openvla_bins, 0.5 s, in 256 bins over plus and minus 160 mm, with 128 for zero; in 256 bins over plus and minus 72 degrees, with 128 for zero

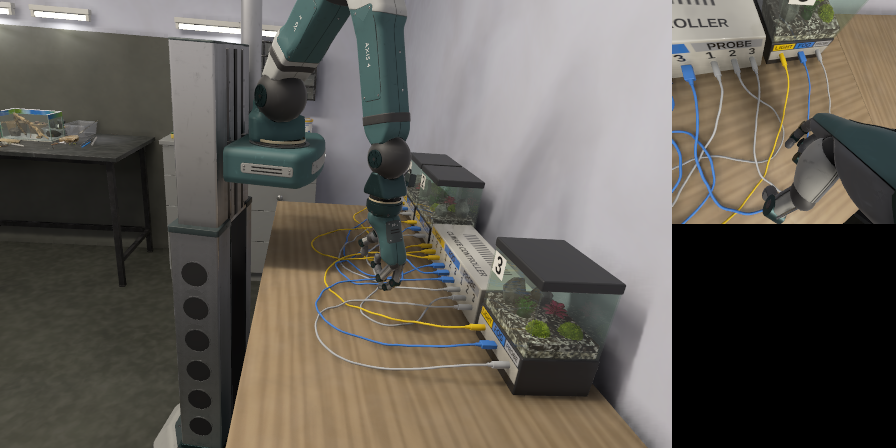R 74 90 883, -37 56 74, 39 82 -43, 41, tips 14 8 117, 15 86 118, 6 44 74. Base. Camera 491, 8 -93 -35

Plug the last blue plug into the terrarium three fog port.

80 118 142 125 136 130 109 129 128 128 128 128 128 128 128 128 128 128 128
